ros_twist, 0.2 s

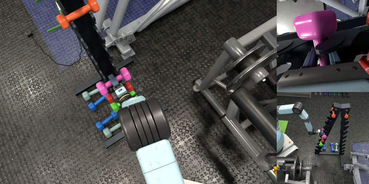R 651 -665 735, 70 -70 -15, -11 10 -99, 34. Camera 357 -294 1739, 14 -31 -94, -97 -22 -7

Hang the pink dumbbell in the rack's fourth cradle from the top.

twist: {linear: {x: -0.024, y: 0.024, z: 0.068}, angular: {x: 0.00, y: 0.00, z: 0.00}}
gripper: {position: 0.001}
